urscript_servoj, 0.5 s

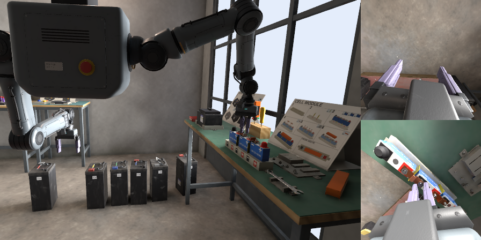R joints 18 118 -59 101 -48 19 118, 223 -675 942, 0 0 -100, -47 -88 0, 16. L joints 4 1 0 97 5 -100 -5, 454 259 751, 0 0 -100, 0 -100 0, 94. Torso joints 418. Base. Camera -770 -295 1175, 98 -7 -19, -6 -100 3
servoj([0.3160, 2.0560, -1.0263, 1.7687, -0.8381, 0.3298, 2.0621]) # right
rq_move(212) # right
servoj([0.0662, 0.0148, 0.0037, 1.6861, 0.0791, -1.7531, -0.0823]) # left
rq_move(0) # left
set_torso([0.418])
set_base([0.000, 0.000, 0.0000])

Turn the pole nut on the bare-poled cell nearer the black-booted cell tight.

servoj([0.0922, 2.1227, -0.9733, 1.7580, -0.6453, 0.4020, 0.9583]) # right
servoj([0.0664, 0.0145, 0.0042, 1.6841, 0.0790, -1.7509, -0.0828]) # left
set_torso([0.419])
set_base([0.000, 0.000, -0.0003])
